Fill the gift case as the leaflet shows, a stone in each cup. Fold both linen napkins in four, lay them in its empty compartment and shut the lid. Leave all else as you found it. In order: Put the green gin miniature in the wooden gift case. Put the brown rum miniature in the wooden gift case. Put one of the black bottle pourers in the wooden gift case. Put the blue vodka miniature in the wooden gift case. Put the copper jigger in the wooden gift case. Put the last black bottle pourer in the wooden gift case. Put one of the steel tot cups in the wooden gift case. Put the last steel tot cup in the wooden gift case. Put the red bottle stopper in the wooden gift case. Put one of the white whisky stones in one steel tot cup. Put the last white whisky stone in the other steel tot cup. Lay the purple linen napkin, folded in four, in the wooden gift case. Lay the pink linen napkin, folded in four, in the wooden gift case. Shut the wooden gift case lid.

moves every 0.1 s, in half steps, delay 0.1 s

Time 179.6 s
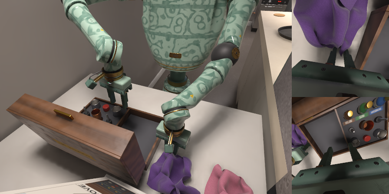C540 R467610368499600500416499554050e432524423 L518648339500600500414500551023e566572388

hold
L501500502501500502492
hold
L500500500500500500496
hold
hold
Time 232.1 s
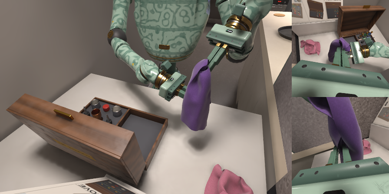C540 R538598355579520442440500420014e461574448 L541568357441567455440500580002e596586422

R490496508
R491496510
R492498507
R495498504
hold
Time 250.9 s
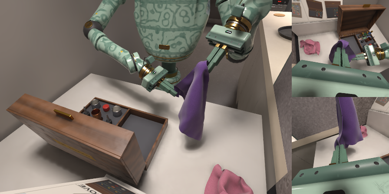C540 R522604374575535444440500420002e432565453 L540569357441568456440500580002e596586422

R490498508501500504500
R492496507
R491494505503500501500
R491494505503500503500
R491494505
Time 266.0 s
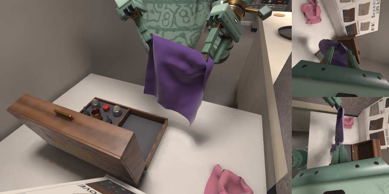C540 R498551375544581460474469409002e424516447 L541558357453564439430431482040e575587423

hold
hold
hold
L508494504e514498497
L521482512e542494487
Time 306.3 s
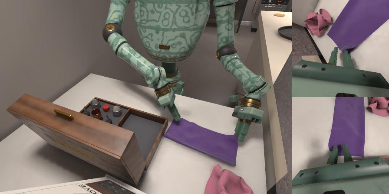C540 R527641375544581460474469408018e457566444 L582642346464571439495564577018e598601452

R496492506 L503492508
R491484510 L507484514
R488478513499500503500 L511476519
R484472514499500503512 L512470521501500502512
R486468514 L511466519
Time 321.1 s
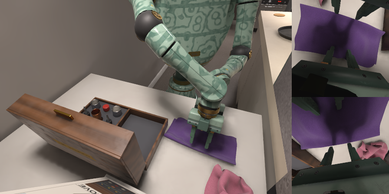C540 R541639341487595473588499453045e499543386 L553647363477586455412501547038e612599442

L500506500502500499495
hold
L500506500502498499493
hold
L501506502500500500494
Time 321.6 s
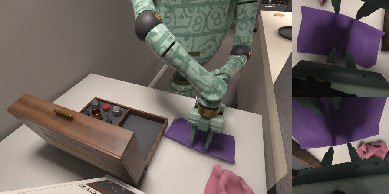C540 R541639341487595473588499453045e499543386 L553647363477586455411501546027e612599442

hold
L499506503502500499494
hold
L501506502500500500494
hold
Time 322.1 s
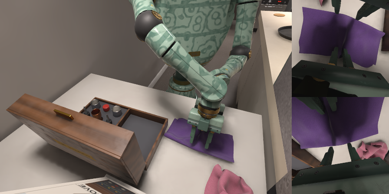C540 R541639341487595473588499453045e499543386 L553647363477586455411501546016e612599442

hold
L501506502502500499500
L501506502502500499497
hold
L502506499502500499497
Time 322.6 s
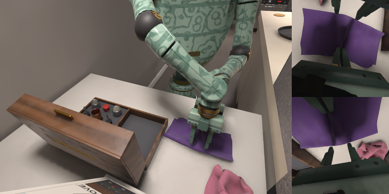C540 R541639341487595473588499453045e499543386 L553647363477586455411500546005e612599442

hold
L501506502
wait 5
L500496500
L499486496502502499500
L498480494
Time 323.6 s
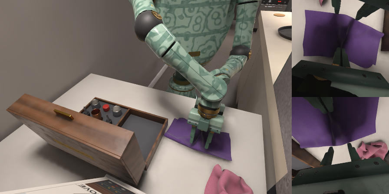C540 R541639341487595473588499453045e499543386 L553647363477586455411500546003e612599442

L496478495
L497486497
hold
L500498500
hold
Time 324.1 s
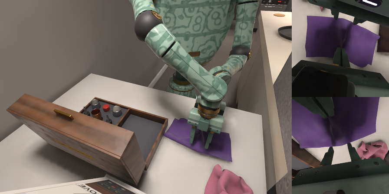C540 R541639340487595473588499453045e499543386 L552643361477587456412500547003e611598441

L501498502500500500524
hold
L500500500
hold
L500500500
L501506504
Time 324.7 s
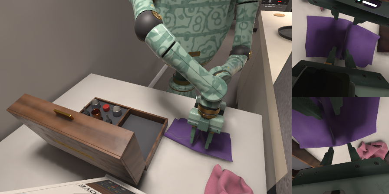C540 R541639340487595473588499453045e499543386 L552643361477587456412500547027e611598441

L501512508
L502516510
L502514510
L502508506
hold
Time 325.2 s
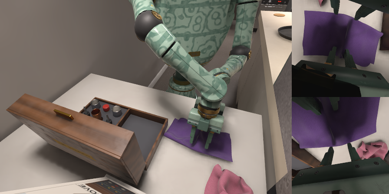C540 R541639340487595473588499453045e499543386 L553646363477587456412500547027e612599442

hold
L500500500500500500492
hold
hold
hold
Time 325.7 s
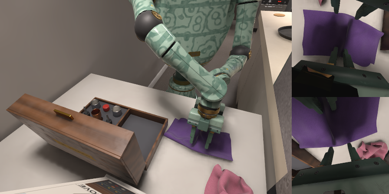C540 R541639340487595473588499453045e499543386 L553646363477587456412500547019e612599442

hold
hold
hold
hold
hold
hold
hold
hold
hold
hold
hold
hold
hold
hold
hold
hold
hold
hold
hold
hold
hold
hold
hold
hold
hold
hold
hold
hold
hold
hold
hold
hold
hold
hold
hold
hold
hold
hold
hold
hold
hold
hold
hold
hold
hold
hold
L501498502499500498492
hold
L498500501
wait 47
L501498502500500500496
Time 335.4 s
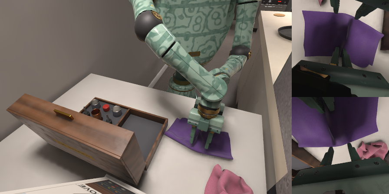C540 R541639340487595473588499453045e499543386 L553646363477587456412501547011e612599442

hold
L500500500500500500497
L500500500
hold
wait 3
R496512499501500502505
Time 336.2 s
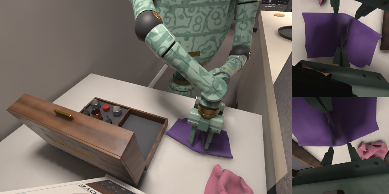C540 R541639341487595473588499453045e499543386 L553646363477587456412501547003e612599442

R492522496
R495516498
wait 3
R500500500
hold
hold
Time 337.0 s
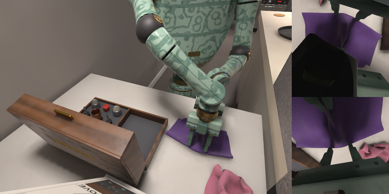C540 R540642340486595473588500453050e500546387 L553646363477587456412501547003e612599442

hold
R501502502
R501506502
R500510500
R500510500
R500510500
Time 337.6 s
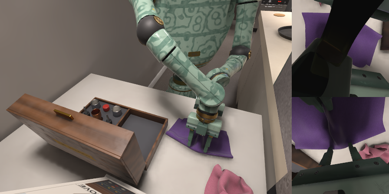C540 R540644340486595473588500453050e500547387 L553646363477587456412501547003e612599442

R500510500
R501510502
R500510500
R500510500
R500510500
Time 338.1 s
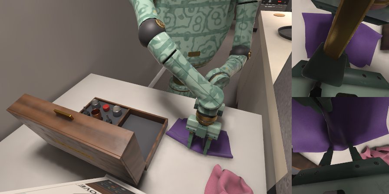C540 R540647340486595473588500453050e501549388 L553646363477587456412501547003e612599442

R500508500
hold
R500500500
hold
hold
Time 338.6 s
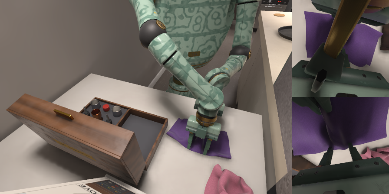C540 R540648340486595473588500453050e502550389 L553646363477587456412501547003e612599442

R499500503
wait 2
R500500500
hold
R500502500
R500504500
hold
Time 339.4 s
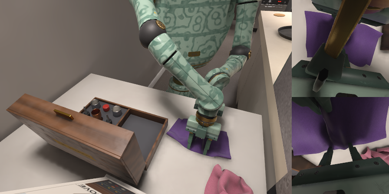C540 R540648340486595473588500453050e502550389 L553646363477587456412501547003e612599442

hold
hold
R498504501500500500492
hold
R500504500
hold
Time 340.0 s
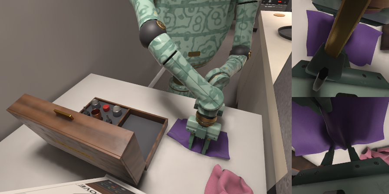C540 R540648340486595473588500453042e502551389 L553646363477587456412501547003e612599442

R501506502500500500494
hold
R500504500
hold
R500504500500500500494
hold
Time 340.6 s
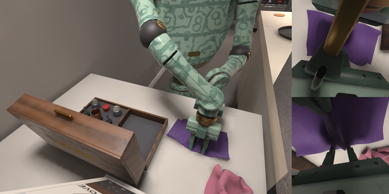C540 R540648340485595473588500453030e502551389 L553646363477587456412501547003e612599442

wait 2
R501506502499500498493
hold
R501504502
hold
R500504500500500500494
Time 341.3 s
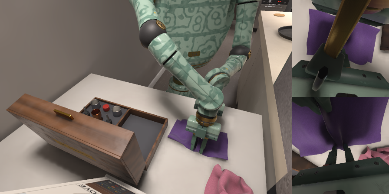C540 R540648340486595473588500453024e502551389 L553646363477587456412501547003e612599442

hold
hold
hold
R501506502500500500493
hold
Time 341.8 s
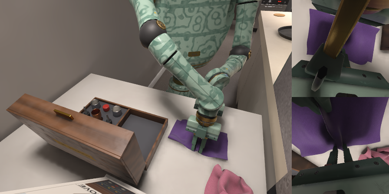C540 R540648340485595473588500453014e502551389 L553646363477587456412501547003e612599442

R499504503
hold
R500504500500500500494
hold
R498506501
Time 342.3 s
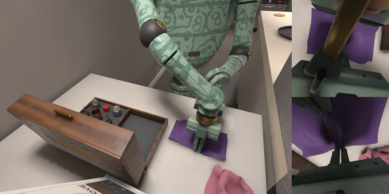C540 R540648340485595473588500453006e502550389 L553646363477587456412501547003e612599442

hold
R498504501500500500497
hold
hold
R498506501
R498506501500500500497
R498504501
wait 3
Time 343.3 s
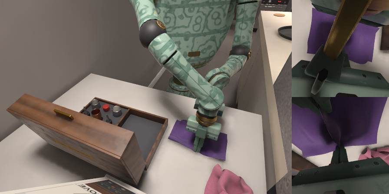C540 R540648340486595472588500453003e502550389 L553646363477587456412501547003e612599442

hold
R498496501 L500492500
R498488501 L500482500
R498474501 L501472502
R498466501 L501466502
R499462498 L500464500
R499462498502498499500 L500464500
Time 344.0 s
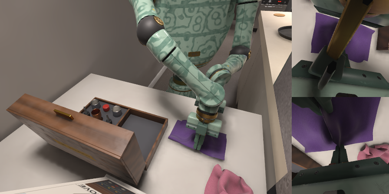C540 R540643340486595472588500453003e500546387 L553641363477587456412501547003e612599443

R498464501 L500464500
R500464500 L499466503
R500472500 L499474503
R500484500 L501484502
R500492500 L500492500501500502500
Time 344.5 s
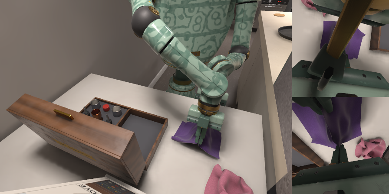C540 R540634340486595473589500454003e497539385 L553632363477587456412501547003e610599442

hold
hold
hold
R500486500 L501484502
R500468500 L501468502
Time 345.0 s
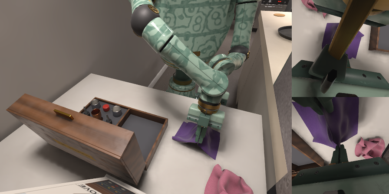C540 R540633340486595473589500454003e497539385 L553631363477587456412500547003e610599442

R498452501 L501452502
R498442501 L501442502
R498438501501502502500 L501440502
R498438501 L501438502
R498436501 L501438502499498498500
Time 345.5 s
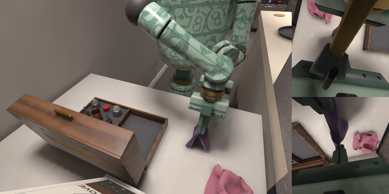C540 R540619340486595473588500453003e493529384 L553617363476587456412500547003e606598441

R498438501 L501440502
R498444501 L499446503
R500454500 L501454502500500500500e482490485
R500464500 L501464502e493492486
R500474500499500503500 L501474502e498494488
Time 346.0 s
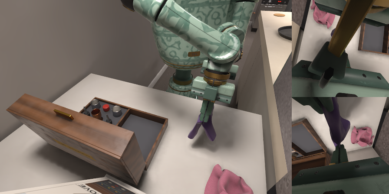C540 R540604340486595473588500453003e490519384 L553602364477586455411500546003e599596438

R500486500 L500486500
hold
hold
hold
hold
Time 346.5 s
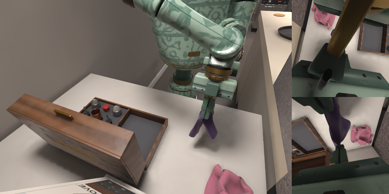C540 R540601340485595473588501453003e491516385 L553600363477587456411500546003e598594436

hold
L499498503e523498487
Le542494476
hold
Le514498493
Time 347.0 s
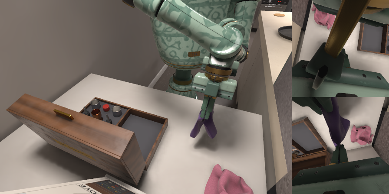C540 R540601340485595473588501453003e491516385 L553600363477586455411501546003e603594433

hold
hold
hold
hold
B501499494
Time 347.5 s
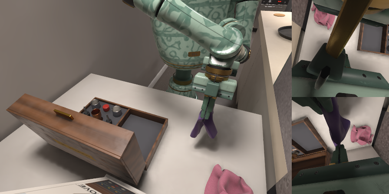C540 R540601340485595473588501453003e491516385 L553600363477587455411500546003e604593432

B502498481
B504496466
B506493453
B507492442
B507491434
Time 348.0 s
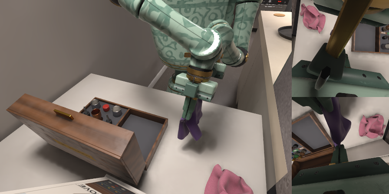C540 R522601340482595475582501443003e480516389 L537600362472586459417500556003e598593425

B507491431
B508491431
B508491433
B507492440
B505493451
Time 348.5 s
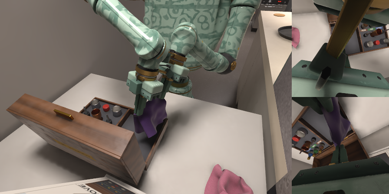C540 R483602348476595480565501424003e456516405 L504600365462587467434500575003e579593411

B504495465
B503497479
hold
hold
hold
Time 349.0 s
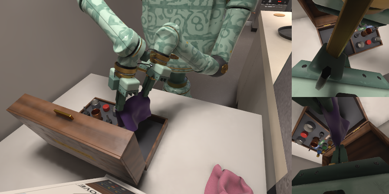C540 R470602353475595483558501419003e446516415 L492600368460587471442500581003e569593406

hold
hold
hold
hold
hold
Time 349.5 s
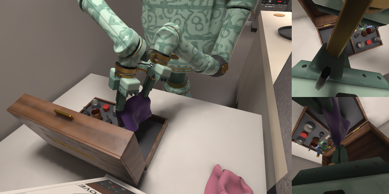C540 R470601353475595483558501419003e446516415 L493600368459587470442500581003e569593406

hold
hold
hold
hold
hold
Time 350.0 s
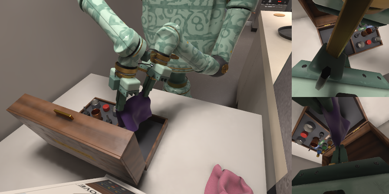C540 R471601353475595483558501419003e446516415 L493600368459587470441500581003e570593406

hold
hold
hold
hold
hold
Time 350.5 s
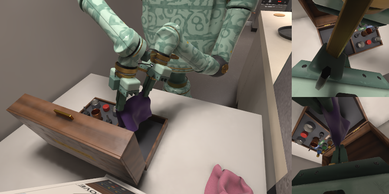C540 R471601353475595483558501419003e446516415 L493600368459587470441500581003e570593406

hold
hold
hold
hold
hold
hold
